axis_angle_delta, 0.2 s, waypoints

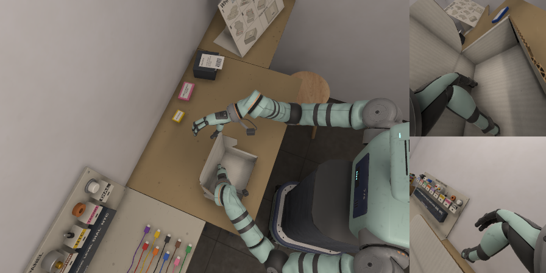R 629 -56 1127, 41 43 -80, 84 17 52, 52, tips 13 7 104, 18 72 105, 3 72 106. L 545 19 833, -2 -1 -100, -45 90 0, 81, tips 12 10 103, 17 -89 104, 7 -93 104. Base. Camera 480 263 1977, 16 -34 -93, -97 -25 -8

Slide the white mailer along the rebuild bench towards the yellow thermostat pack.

right position: 1.5 -0.1 -0.2; rotation: 0.20 -0.75 -0.63 0.3; gripper: 5.3; thumb: 0.0 0.0 0.0; index: 0.0 -0.1 0.0; middle: 0.0 0.0 0.0
left position: 1.5 0.2 -0.9; rotation: 0.79 0.44 0.42 1.8; gripper: 7.3; thumb: 0.0 0.0 0.0; index: 0.1 0.1 0.0; middle: -0.6 1.0 0.3
base: 0.0 0.0 0.0
